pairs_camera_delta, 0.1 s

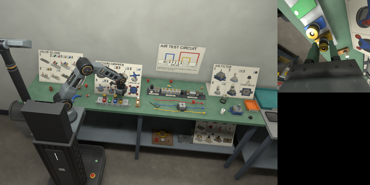R -153 29 1750, -5 73 68, 39 -61 69, 31. Base. Camera 1323, 5 -73 -68

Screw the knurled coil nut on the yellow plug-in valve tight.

position x=+0 y=+0 z=+0 rotation rx=+1.6 ry=-21.7 rz=-20.2 | base forward=+0 left=+0 turn_left=+0.0
